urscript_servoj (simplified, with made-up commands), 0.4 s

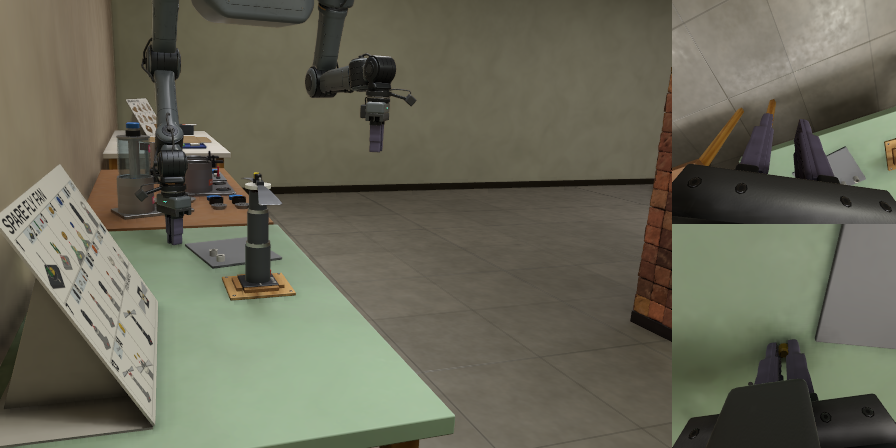R joints -42 -4 7 91 -2 -49 -116, 82 -262 14, 0 0 -100, 94 34 0, 11. L joints -29 3 -2 130 9 -101 -139, 264 257 274, -1 0 -100, 74 -67 0, 27. Torso joints 674. Base. Camera 1653 -607 438, -86 46 -23, 47 88 3
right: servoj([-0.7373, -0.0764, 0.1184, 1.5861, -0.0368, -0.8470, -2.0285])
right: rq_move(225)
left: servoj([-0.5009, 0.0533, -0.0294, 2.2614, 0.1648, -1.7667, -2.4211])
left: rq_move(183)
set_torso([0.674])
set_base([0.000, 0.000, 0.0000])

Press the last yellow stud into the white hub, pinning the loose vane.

right: servoj([-0.7524, -0.0767, 0.1167, 1.6165, -0.0384, -0.8623, -2.0256])
right: rq_move(255)
set_base([0.000, 0.000, -0.0002])
